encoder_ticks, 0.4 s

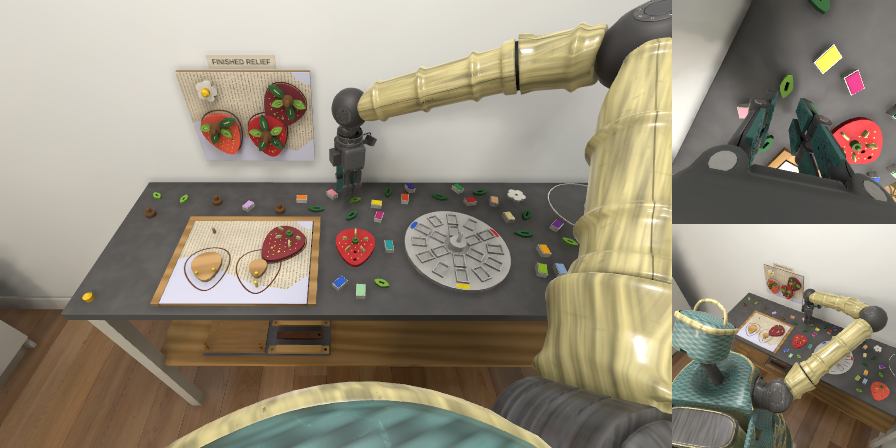R joints 121 49 45 104 106 66 -45, 735 -313 60, -1 0 -100, -100 2 1, 27. Torso joints 562. Base. Head -22 46. Camera 125 -31 612, 64 -26 -72, -37 -93 0
3428,2602,2559,3234,3258,2804,1536,27,562,0,0,2048,1799,2571

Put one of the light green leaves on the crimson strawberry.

3428,2606,2554,3231,3251,2799,1543,27,562,0,0,2048,1799,2571
